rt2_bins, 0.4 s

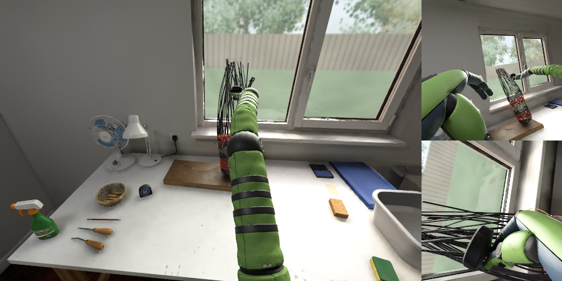R 773 -839 551, 100 -9 -5, -10 -84 -53, 0, tips 15 40 147, 14 55 143, 7 38 69. L 667 148 559, -15 -72 -68, -42 67 -61, 118, tips 15 27 141, 23 -110 144, 6 -110 144. Head -40 29. Camera 45 -61 840, 67 -56 -49, -64 -77 0

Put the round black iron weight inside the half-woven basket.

0 137 123 112 128 128 128 255 127 128 128 128 128 128 128 128 127 128 128 128 128 128 128 0 128 128 128 128 128 128 128 128 128 128 128
